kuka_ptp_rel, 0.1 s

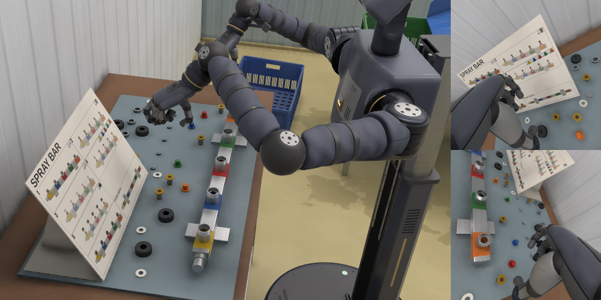R joints -6 69 27 124 90 -82 -10, 404 -355 167, 0 0 -100, 79 61 0, 35, tips 16 11 116, 16 79 111, 6 43 75, -10 40 67, -22 39 60. L joints 94 24 -76 94 60 -91 66, 599 51 243, 0 0 -100, -100 0 0, 34, tips 16 -12 115, 16 -78 110, 6 -43 75, -10 -40 66, -22 -39 60. Torso joints 690. Camera 665 1330 1063, -14 -81 -57, -99 13 5

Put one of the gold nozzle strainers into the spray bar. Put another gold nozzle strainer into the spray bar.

R: PTP_REL {A1 -1.46, A2 -1.89, A3 -0.31, A4 -0.74, A5 -0.95, A6 0.47, A7 -3.26}
R: GRIP(24.3)
R: SET_thumb({thumb_x -0.2, thumb_y 1.4, thumb_z -0.1})
L: PTP_REL {A1 -2.31, A2 -0.49, A3 -1.19, A4 0.62, A5 -2.40, A6 1.21, A7 1.61}
L: GRIP(24.0)
L: SET_thumb({thumb_x -0.2, thumb_y -1.4, thumb_z 0.1})
